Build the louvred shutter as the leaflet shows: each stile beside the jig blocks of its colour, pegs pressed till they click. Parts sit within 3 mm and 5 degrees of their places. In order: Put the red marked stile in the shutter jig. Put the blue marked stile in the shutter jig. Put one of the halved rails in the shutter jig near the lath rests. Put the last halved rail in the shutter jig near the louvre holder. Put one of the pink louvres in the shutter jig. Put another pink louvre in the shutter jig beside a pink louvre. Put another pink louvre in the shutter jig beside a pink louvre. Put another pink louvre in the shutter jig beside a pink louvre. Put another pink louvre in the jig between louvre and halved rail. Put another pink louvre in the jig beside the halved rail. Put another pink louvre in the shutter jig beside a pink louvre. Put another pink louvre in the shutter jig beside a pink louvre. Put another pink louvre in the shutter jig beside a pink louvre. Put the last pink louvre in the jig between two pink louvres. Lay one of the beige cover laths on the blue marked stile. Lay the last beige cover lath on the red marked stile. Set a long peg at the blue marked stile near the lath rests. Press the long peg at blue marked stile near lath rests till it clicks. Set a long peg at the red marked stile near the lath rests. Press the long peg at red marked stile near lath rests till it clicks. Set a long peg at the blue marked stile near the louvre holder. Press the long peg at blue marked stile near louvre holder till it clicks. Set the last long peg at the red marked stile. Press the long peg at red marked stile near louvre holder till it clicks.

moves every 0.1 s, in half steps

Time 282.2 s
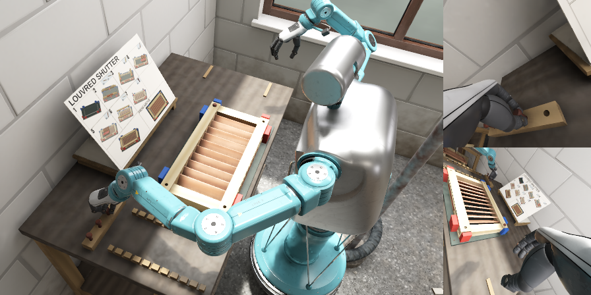C549 R575701543500600500401500486048t515515624i521578625m504578625e656695559 L423751391500600500600500504000t515463625i516441626m506456574e506697348

L500490500t501489496i502510496m501500497
L500474500t501486495i502513496
L513454510500504500500m500500497
L535440525500512500500m500500497
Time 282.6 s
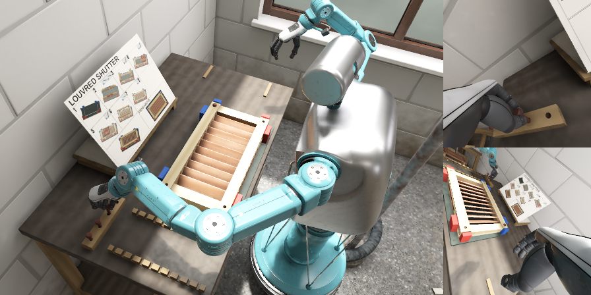C549 R575701543500600500401500486048t515515624i521578625m504578625e656695559 L425744393500600501600500502000t515461624i516442625m506456571e506696347

L562442547500522500500m500500497e511472476
L587456568498532499500m500500497
L604470580498538499500
L610476585501542498500m500500497
